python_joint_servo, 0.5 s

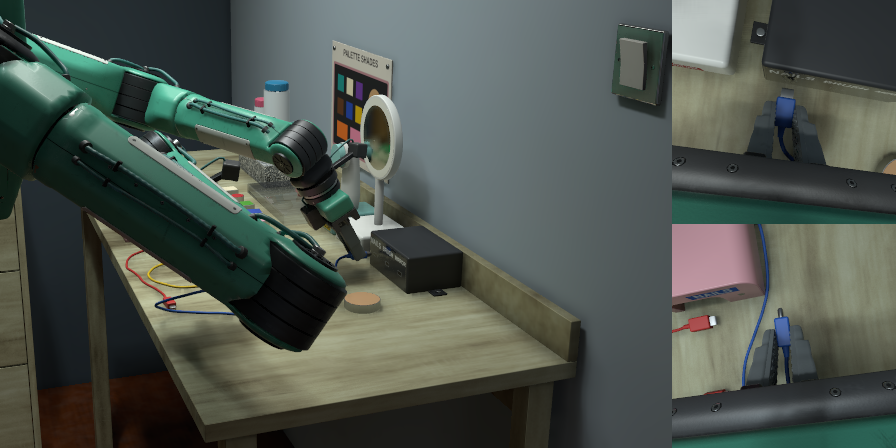R joints 52 33 -85 137 25 -106 96, 411 -98 73, 50 -4 -86, -8 -100 0, 13. L joints 67 20 -85 87 41 -74 67, 689 30 40, 49 -3 -87, -9 -100 -2, 17. Torso joints 626. Base. Camera -62 -1341 578, 44 85 -30, 89 -46 2
right.servo_j([0.901, 0.580, -1.483, 2.389, 0.433, -1.854, 1.668])
right.gripper.move(0.013)
left.servo_j([1.162, 0.351, -1.477, 1.524, 0.709, -1.289, 1.165])
left.gripper.move(0.017)
torso.move(0.626)
base.move(0.000, 0.000, 0.000)

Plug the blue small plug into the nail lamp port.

right.servo_j([0.901, 0.581, -1.483, 2.387, 0.434, -1.852, 1.668])
right.gripper.move(0.000)
left.servo_j([1.165, 0.332, -1.470, 1.462, 0.712, -1.259, 1.130])
left.gripper.move(0.000)
